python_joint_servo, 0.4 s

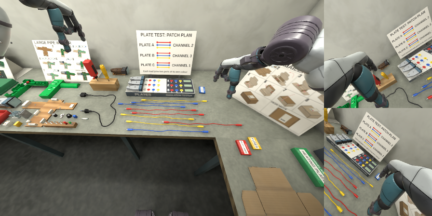R joints 106 71 -69 128 66 -74 46, 639 -268 1020, -3 -2 -100, 98 21 -3, 72, tips 22 -5 153, 22 121 155, 9 54 93. L joints 90 56 -25 106 61 -100 27, 736 406 1169, 0 0 -100, -100 1 0, 69, tips 22 6 153, 22 -113 156, 8 -54 93. Torso joints 407. Base. Camera 222 3 1353, 63 3 -78, 4 -100 0
right.servo_j([1.844, 1.233, -1.204, 2.231, 1.154, -1.297, 0.801])
right.gripper.move(0.072)
right.move_thumb(0.022, -0.005, 0.153)
right.move_index(0.022, 0.121, 0.155)
right.move_middle(0.009, 0.054, 0.093)
left.servo_j([1.574, 0.983, -0.437, 1.845, 1.071, -1.751, 0.467])
left.gripper.move(0.069)
left.move_thumb(0.022, 0.006, 0.153)
left.move_index(0.022, -0.113, 0.156)
left.move_middle(0.008, -0.054, 0.093)
torso.move(0.407)
base.move(0.000, 0.000, 0.000)

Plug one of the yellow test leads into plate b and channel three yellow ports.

right.servo_j([1.789, 1.213, -1.233, 2.191, 1.050, -1.243, 0.831])
right.gripper.move(0.048)
right.move_thumb(0.022, 0.012, 0.153)
right.move_index(0.022, 0.104, 0.155)
left.servo_j([1.464, 1.014, -0.429, 1.949, 1.079, -1.692, 0.510])
left.gripper.move(0.047)
left.move_thumb(0.022, -0.011, 0.153)
left.move_index(0.021, -0.102, 0.155)
torso.move(0.406)
